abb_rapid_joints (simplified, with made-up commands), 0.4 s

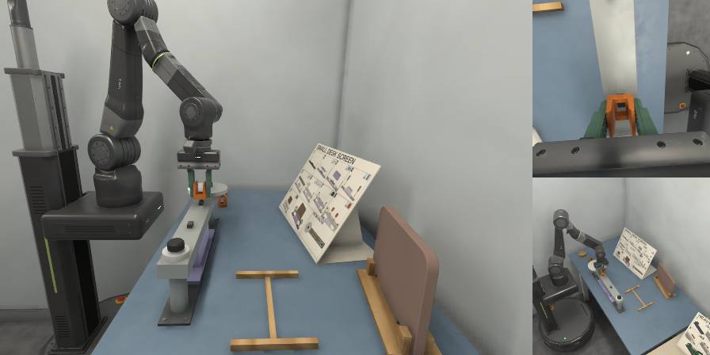R joints 20 23 109 0 48 70, 371 -186 158, 0 0 -100, -100 0 0, 33. Torso joints 415. Base. Camera 507 -949 405, 6 97 -25, 100 -6 3
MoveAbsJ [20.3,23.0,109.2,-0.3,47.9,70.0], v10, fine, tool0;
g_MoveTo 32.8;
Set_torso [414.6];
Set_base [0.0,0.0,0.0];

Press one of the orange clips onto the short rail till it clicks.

MoveAbsJ [20.3,23.8,109.5,-0.3,46.8,70.1], v10, fine, tool0;
g_MoveTo 23.3;
Set_base [0.0,-0.1,0.0];
